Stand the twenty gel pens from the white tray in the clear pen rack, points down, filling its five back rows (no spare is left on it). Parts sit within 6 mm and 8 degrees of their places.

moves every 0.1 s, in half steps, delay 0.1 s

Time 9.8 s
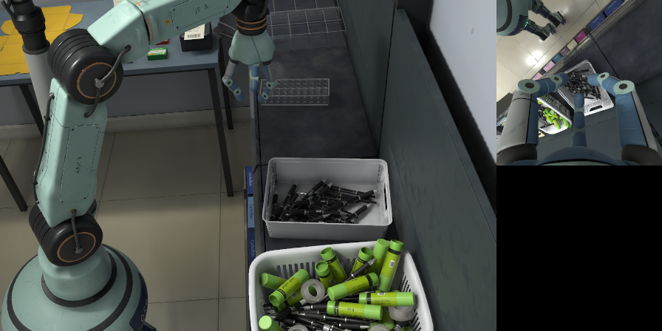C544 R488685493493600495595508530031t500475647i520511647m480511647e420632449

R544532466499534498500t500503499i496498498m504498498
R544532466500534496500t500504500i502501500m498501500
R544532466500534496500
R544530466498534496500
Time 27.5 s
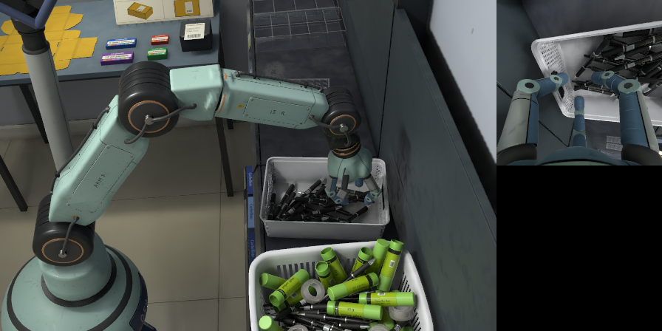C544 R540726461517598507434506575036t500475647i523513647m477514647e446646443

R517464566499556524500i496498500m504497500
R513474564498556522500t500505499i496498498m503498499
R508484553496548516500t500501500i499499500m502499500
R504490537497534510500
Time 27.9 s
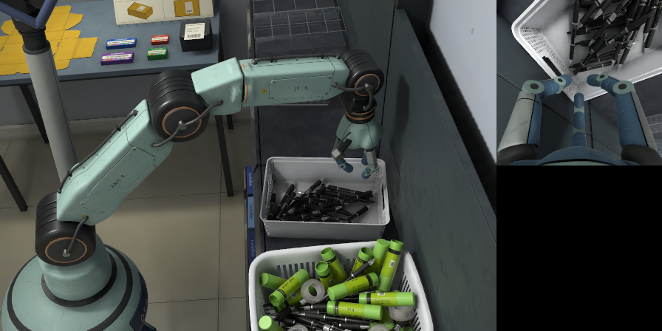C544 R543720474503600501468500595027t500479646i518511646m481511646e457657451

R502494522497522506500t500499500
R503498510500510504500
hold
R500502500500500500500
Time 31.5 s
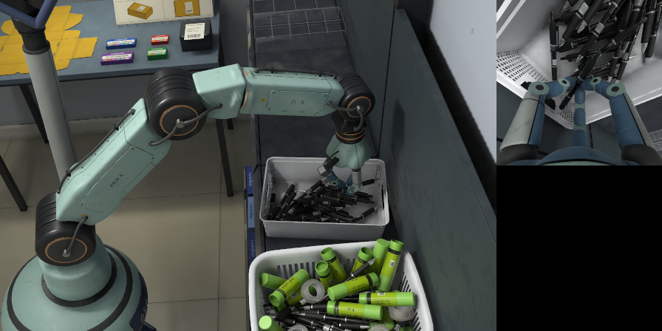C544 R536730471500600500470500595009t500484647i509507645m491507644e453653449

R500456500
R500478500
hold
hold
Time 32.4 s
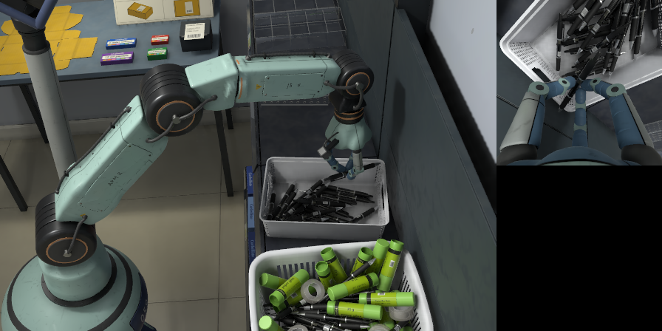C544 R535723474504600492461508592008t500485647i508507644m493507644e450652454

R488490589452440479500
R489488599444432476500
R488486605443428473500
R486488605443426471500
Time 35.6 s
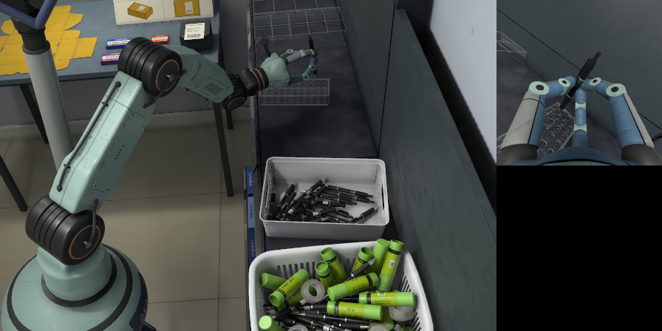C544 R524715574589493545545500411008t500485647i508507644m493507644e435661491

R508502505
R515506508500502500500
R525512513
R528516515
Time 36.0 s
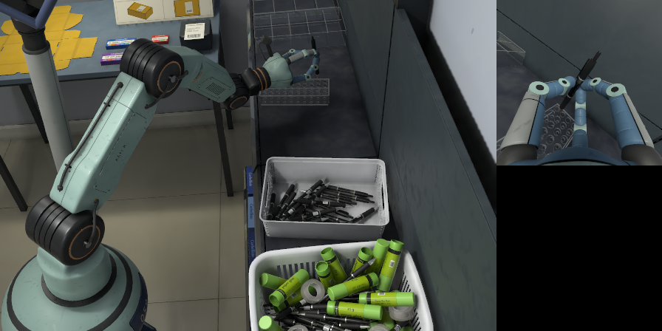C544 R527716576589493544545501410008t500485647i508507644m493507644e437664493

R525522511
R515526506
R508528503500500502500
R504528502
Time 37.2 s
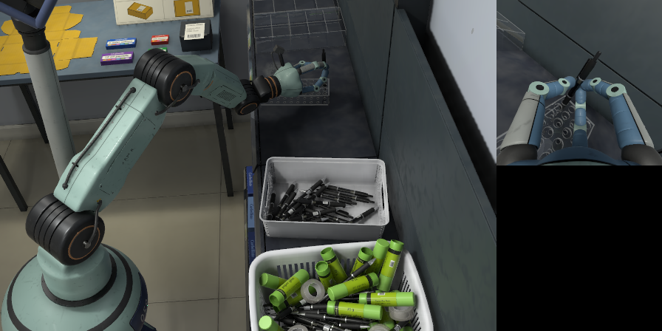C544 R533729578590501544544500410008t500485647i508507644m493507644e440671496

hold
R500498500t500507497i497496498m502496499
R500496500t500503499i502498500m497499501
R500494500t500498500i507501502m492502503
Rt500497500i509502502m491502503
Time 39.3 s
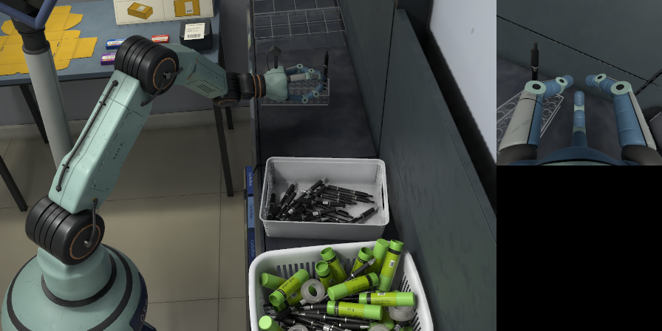C544 R528723550599513505501525403022t500481647i517510647m484510647e433658490

R523492380543576531500
R523492382545576529500
R523490386547576529500
R523492388551574530500
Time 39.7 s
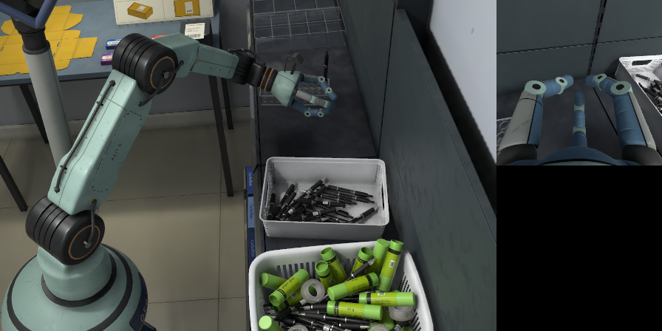C544 R532722523583539461446547430022t500481647i517510647m484510647e436656485

R525492388553572530500
R525490388555568530500
R522490390557566531500
R523492388559566531500
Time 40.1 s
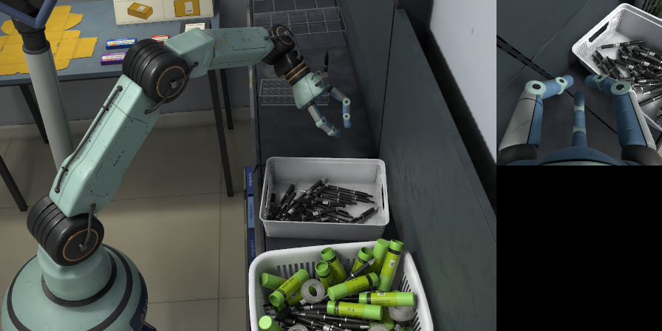C544 R536721499546573450413547488022t500481647i517510647m484510647e444655473

R523494386561564529500
R523492386561560527500
R519490398556552522500
R516490413550544518500
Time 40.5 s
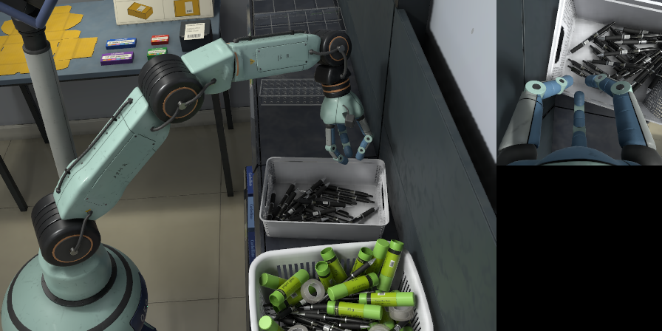C544 R539720475511597477414521546022t500481647i517510647m484510647e453655456

R511494439537532512500
R508496461523518509500
R504498484510508503500
R500500496
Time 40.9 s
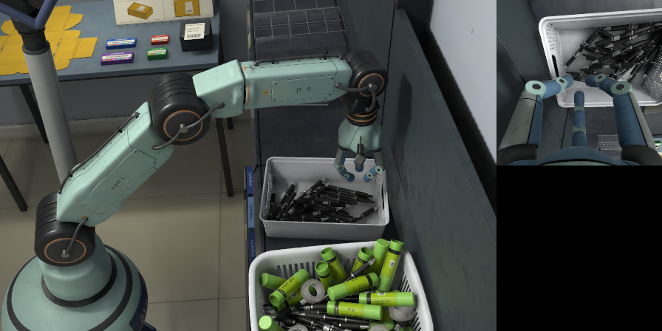C544 R541719464500600500424500565022t500481647i517510647m484509647e456656447

R498500500500500500500
R500500500
hold
hold
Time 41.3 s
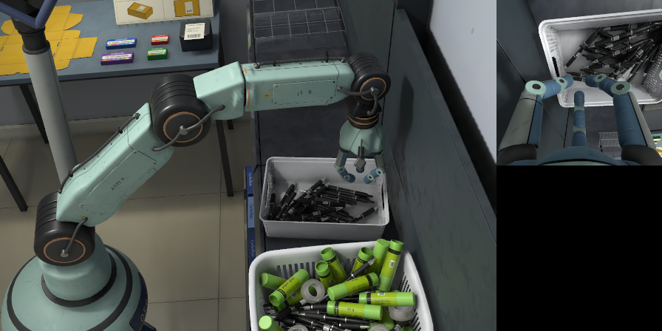C544 R541719464500600500424500565022t500481647i517510647m484509647e456656447

R488508501500508502500
R472518501500518502500
R450532498500534500500
R432544496500546500500
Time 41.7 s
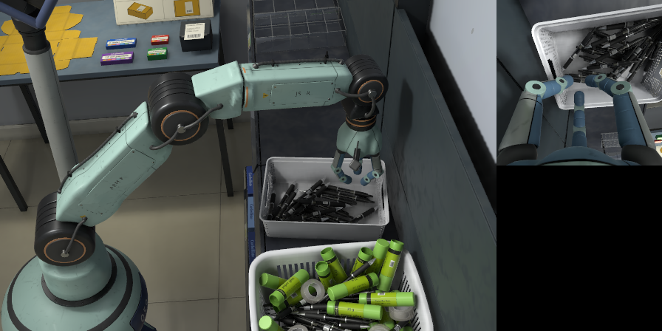C544 R537722464499600500431500572022t500481647i517510647m484509647e451651446

R420552497500552498500
R418554497500554498500
R430556498500546498500
R446556498500534498500
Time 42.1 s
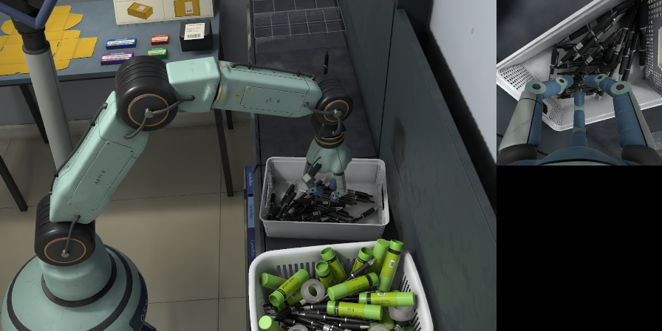C544 R520733464501600500464500593022t500481647i517510647m484509647e440641444

R468548496500520500500
R482538496498508500500
R489528495494502499500
R487518492490500497500
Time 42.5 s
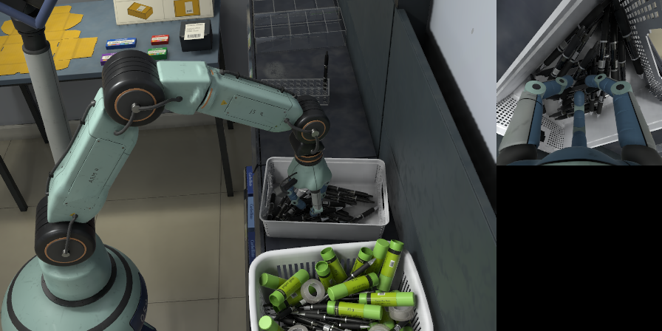C544 R514743463502600499476502597022t500481647i517510647m484509647e438640445

R489514495492498497500
R492510497496498500500i503502502
R498504498498500500500
Ri503502501
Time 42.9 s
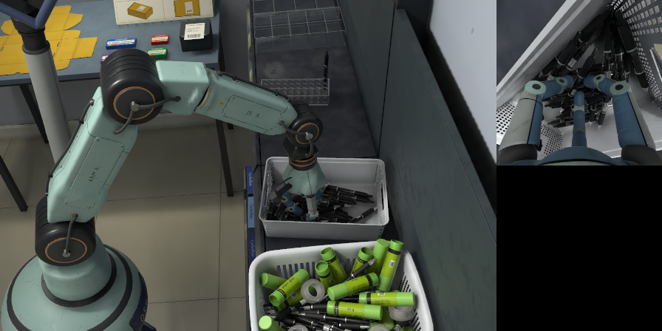C544 R512745462503600494476507597021t500481647i515509646m484509646e438640445

Ri503502501
hold
Rt500504500i499500501m503498500
R500502500t500505500i497498500m504498500
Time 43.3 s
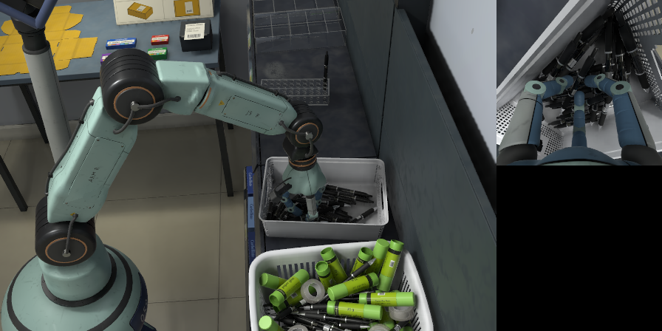C544 R512745462503600494476507597021t500481647i516509646m484509646e438640445

R500504500t500505500i496498500m504498500
Rt500500499i495498500m504497500
Rt500499500i495498500m504497500
Ri495497500m505496500
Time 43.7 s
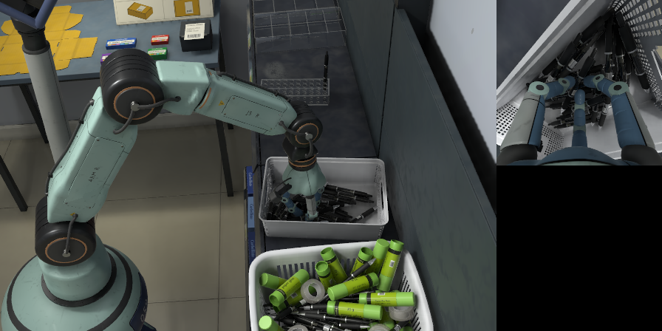C544 R512745461503600494476507597016t500483647i514508647m487508647e438640445

Ri494497499m503498499
R502504500i493497499m501499499
Ri492497499
Ri492497499
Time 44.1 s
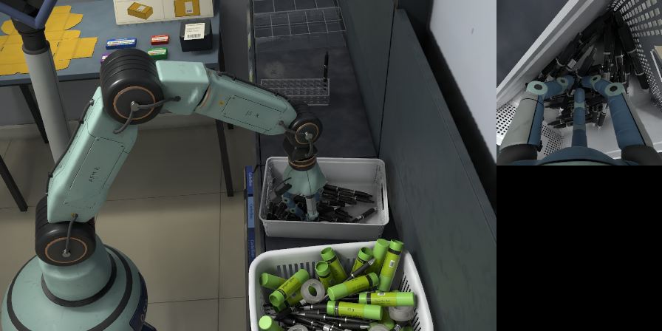C544 R512745462503600494476507597013t500482647i511505648m488507647e438640445

Rt500503499i495498498m503497499
Rt500507497i492496495m508495496
Rt500508496i491495493m509494495
R500504500t500507497i490496494
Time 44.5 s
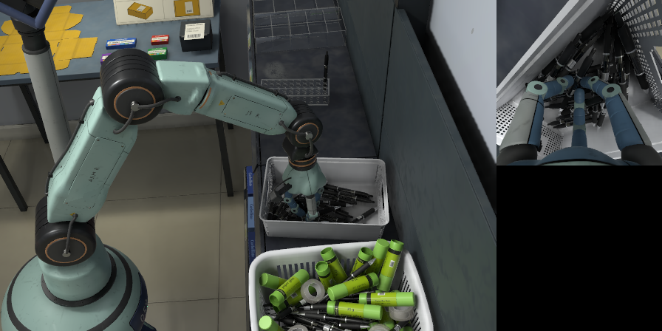C544 R512745462504600494476507597011t500482647i509504648m489507647e438640445

Rt500507497i493496495m506496496
R500498500t500508497i493495496m506496497
R500490500t500509496m507495496
R502468500502500502500
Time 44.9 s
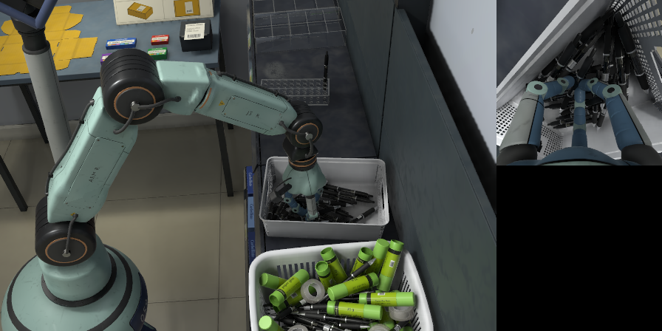C544 R512745462503600494476507597006t500483647i506505646m493505645e437640445

R502446498504500502500
R500428498506500503500
R500418500508500505500i493494495
R500430500506500505500
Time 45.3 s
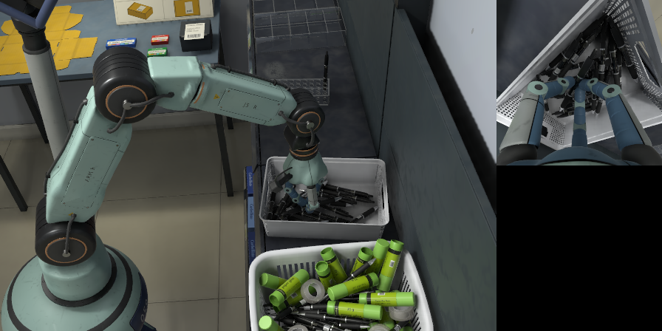C544 R512732462502600497476503597005t500483646i506505646m493505645e433637443

R500452500504500502500
R500476500
hold
hold
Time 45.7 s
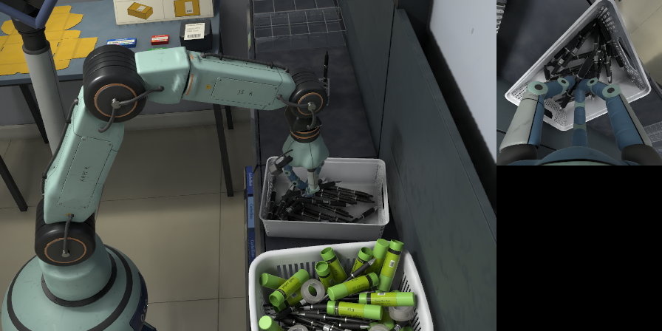C544 R512723462500600500476500597005t500483646i506504646m493505645e431636442

hold
hold
R501498510494490497500
R501498524487478494500
R503496547475462489500
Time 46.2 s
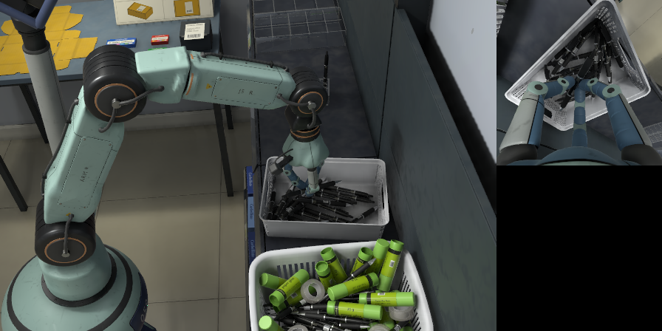C544 R512723463501600497471504596005t500483646i506504646m493505645e431636444

R505494567466446484500i494493495
R505490585456430479500
R505488595448422476500
R507486601447420474500
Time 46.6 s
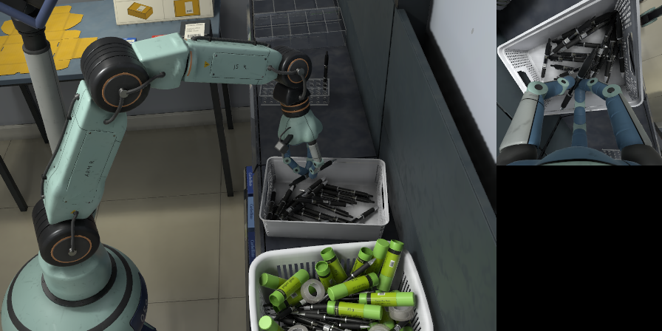C544 R514722477520594473436533569005t500483646i506504646m494505645e429637454

R507488601447420474500
R507490599447422472500
R509490602445422470500
R509492604443424469500
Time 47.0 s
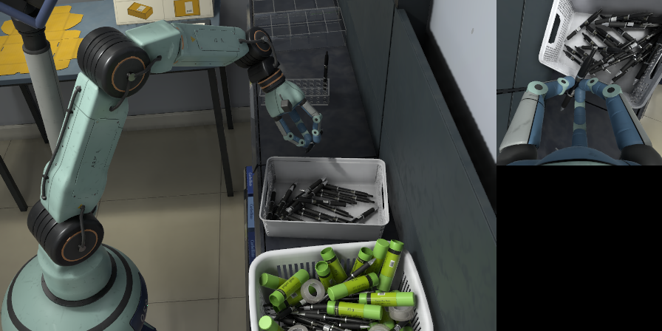C544 R517718499558572462423564504005t500483646i506504646m494505645e426639466

R509494604443426469500
R511496604445426468500
R511498604447426466500
R510498608446428464500
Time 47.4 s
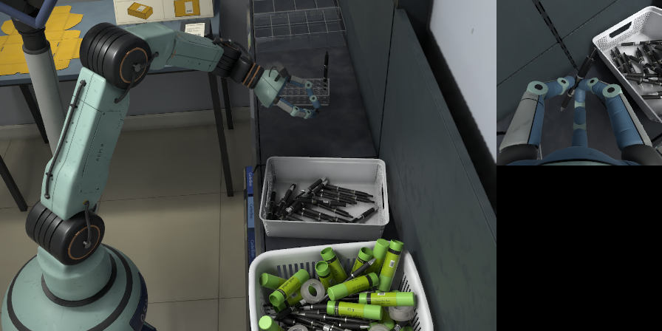C544 R520716522589541479455565439005t500483646i506504646m494505645e425643475

R512500612446430464500
R515502614448430462500
R515504614452432458500
R512506606458438459500t500509496i494493496
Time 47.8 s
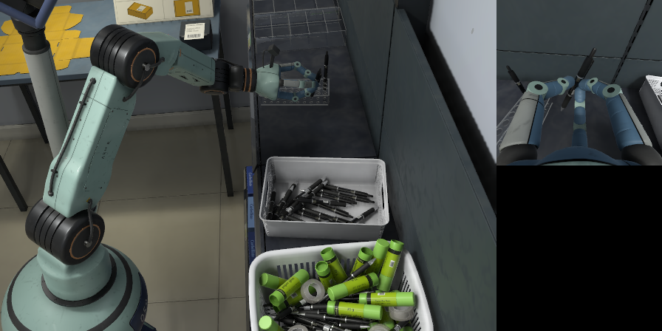C544 R523715549597514518511537408005t500483646i506504646m494505645e430650482

R510508590464448464500
R509508563473462473500
R508504535484476482500
R506500515493488491500
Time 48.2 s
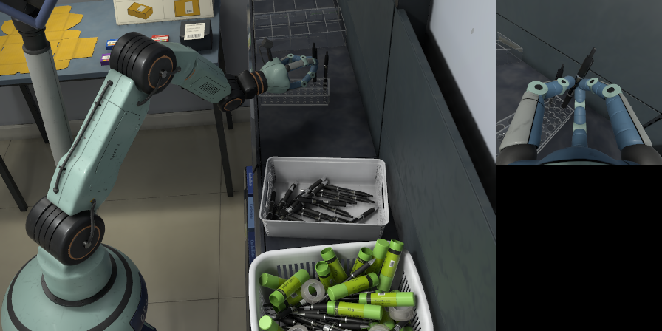C544 R524716567588500547547508412005t500483646i506504646m494505645e435656485

hold
hold
hold
hold
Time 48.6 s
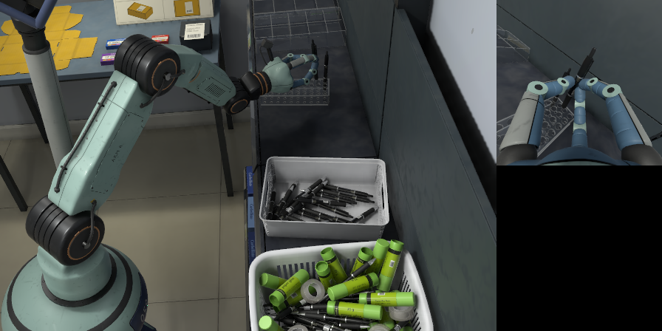C544 R525716569586499550550505414005t500483646i506504646m494505645e436656485

hold
hold
R502500498
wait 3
R506502505502500500500
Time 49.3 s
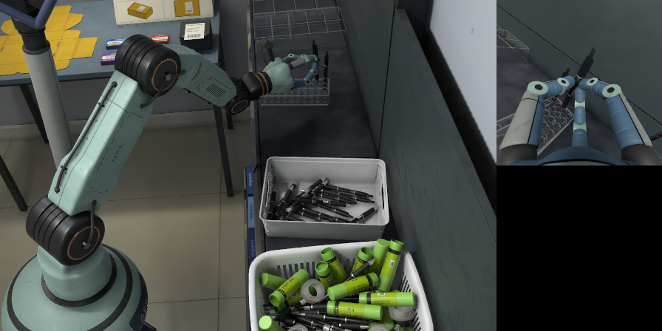C544 R525716568586499550550505414005t500483646i506504646m494505645e436656485

R513506510504500500500
R521514512506500501500
R526516515506500501500
R523522515504498500500
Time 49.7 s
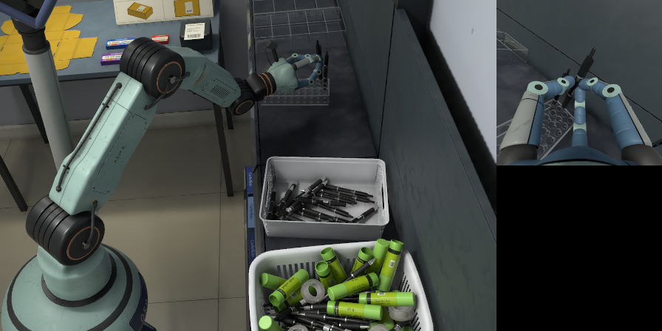C544 R529718571586498550550509414005t500483646i506504646m494505645e439661488

R513524510504498500500
R508526505502500500500
R504528502
R504524500498500504500
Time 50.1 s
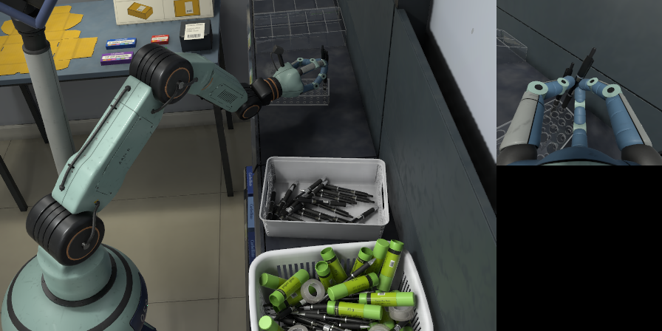C544 R531724572586497551551510414005t500483646i506504646m494505645e441666490

R504520500495500508500
R504516502495500508500
R504516502495500508500t500508496i496494497m504496497
R504512502497500506500t500507497i498495498m503497498
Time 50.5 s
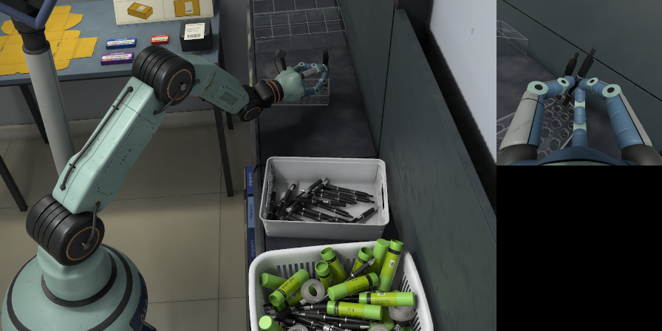C544 R532728573586503551550510414005t500483646i506504646m494505645e441666490

R502508500
Ri497495498
hold
hold
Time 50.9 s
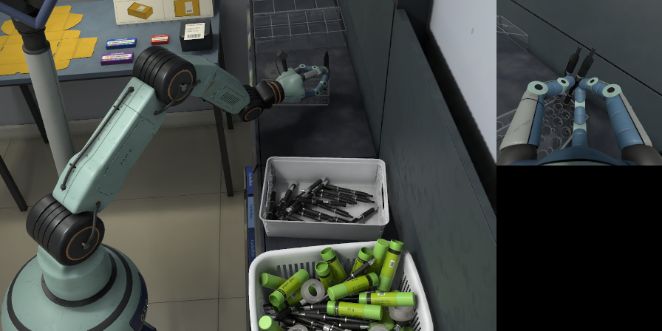C544 R533729573586504551550510414006t500483647i507504646m494505645e442667490

hold
hold
R498500502
hold
hold
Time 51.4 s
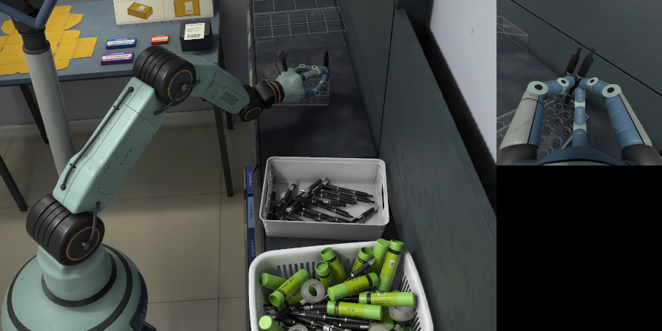C544 R532729573586504551550510414006t500483647i507504646m494505645e442667491

hold
R500498500t500503499i498497499m501498499
R500494500t500499500i499500500m500500501
R500494500t500498500i502501500m498501500
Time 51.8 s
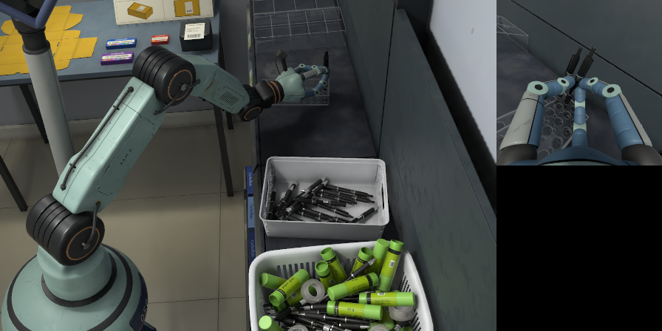C544 R532728573586504551550510414006t500483647i507504647m493505645e441666490

R500496500t500496500i504502500m496502500
R500496500t500495500i510506500m492504500
R500496500t500498500m491504501
R500496500i507504500
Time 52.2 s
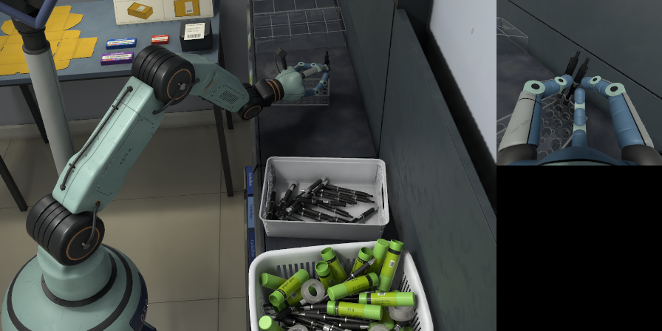C544 R532727573586504551550510414019t500479647i514508647m487508645e441666490

R500496500
R500496500m498501501
hold
R496498498
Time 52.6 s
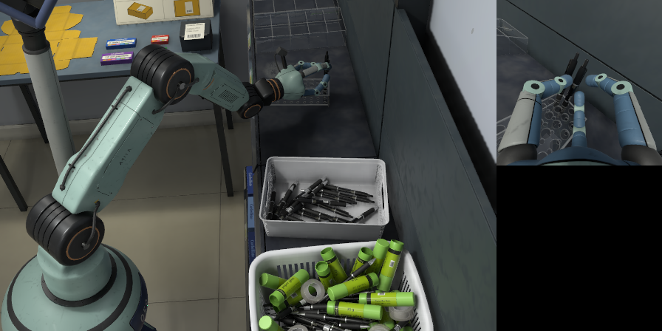C544 R532727573586504551550510414024t500479647i517510647m483510646e441665490

R491498493
R481498486500502502500
R476494477502506502500
R477490457507516507500
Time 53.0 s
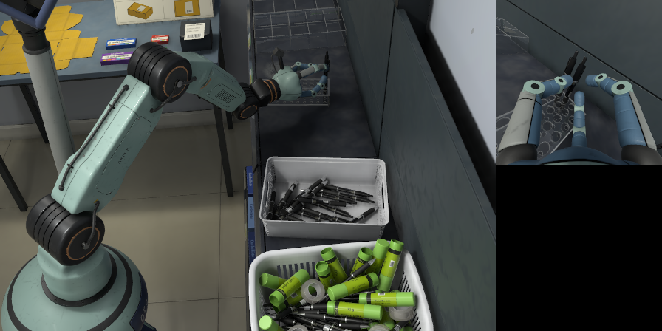C544 R529726570587505549548511413024t500479647i517510647m483510647e439662489

R483486438515530512500
R497484417521546514500
R513486401526560519500
R520488392532568522500
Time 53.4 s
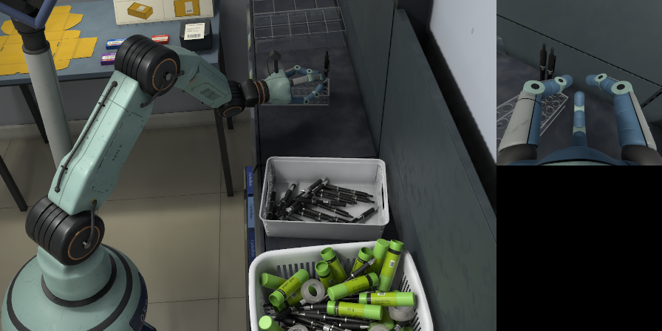C544 R528723552597510521518529406024t500479647i517510647m483510647e434656487

R522490392536572522500
R522492392540576525500
R522492394542576525500
R521492400544574523500
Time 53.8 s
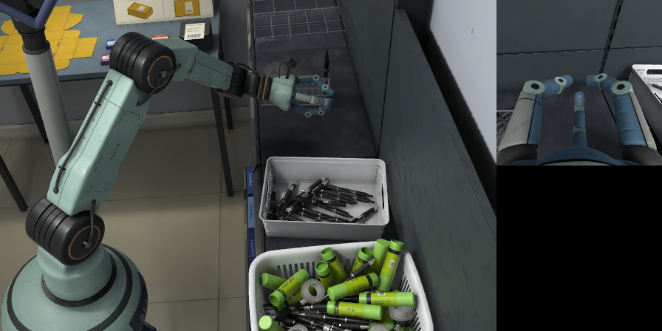C544 R532722527593527475464552423024t500479647i517510647m483510647e434655485

R523494402546572523500
R523494404549570526500
R523492404551570526500
R521492404552568524500
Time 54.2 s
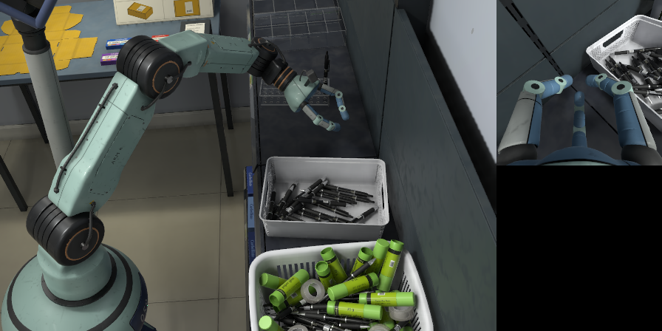C544 R535722505564557448425561475024t500479647i517510647m483510647e440655479

R521494404554566524500
R521494406555562526500
R523492402557562527500
R521494402560558525500
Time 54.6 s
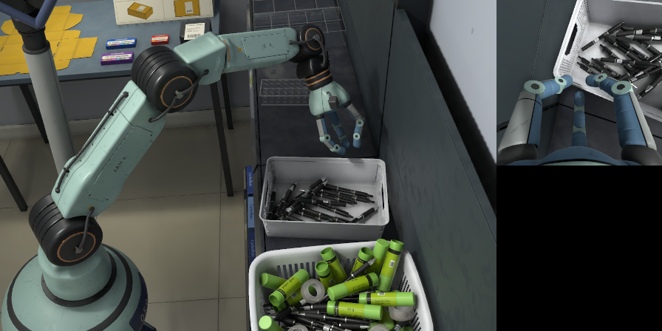C544 R539721485527586457418544537024t500479647i517510647m483510647e449656467

R519496403560556523500
R518492411554548520500
R516490427547538515500
R512494449533528510500
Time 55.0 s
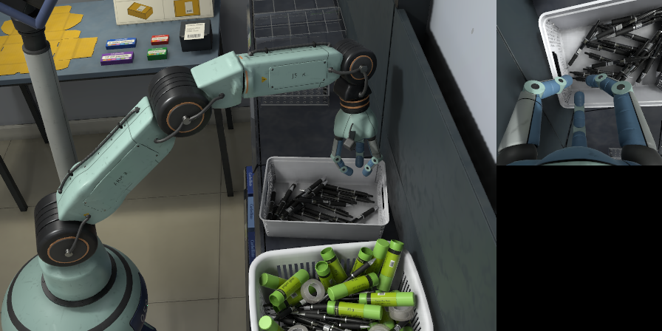C544 R542720467503599491435509575024t500479647i517510647m483510647e456657451

R508496469521516506500
R504498486
R500500496502502502500
hold
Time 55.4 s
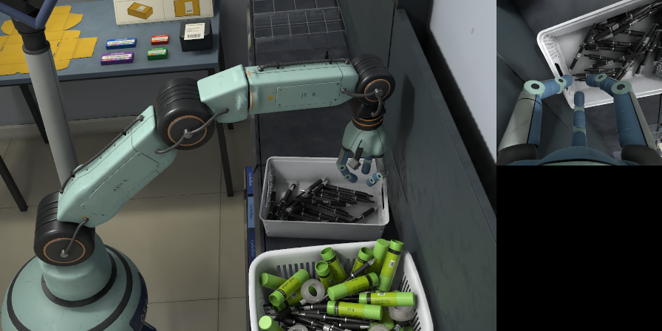C544 R543719463500600500440500580024t500479647i517510647m483510647e458658447

R500500500500500500500
R500502500t500501500i499499500m501499500
R496512498498498502500t500504499i494497498m506497498
R495524493496496504500t500501500i499500500m501500500
R489546489493490507500
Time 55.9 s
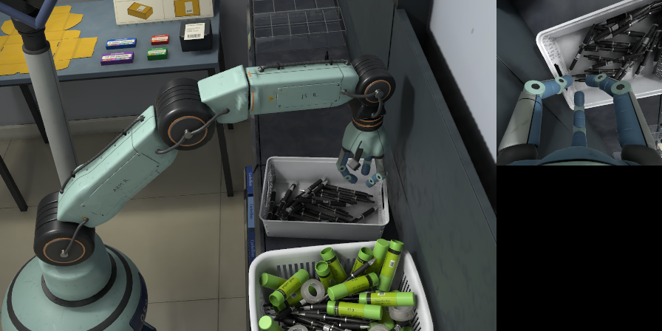C544 R542721463499600499439500580019t500481646i515509646m485509646e458658447

R486564482491486511500
R486572482491486511500
R486572484491488511500i501500500m499500500
R489564489493492507500
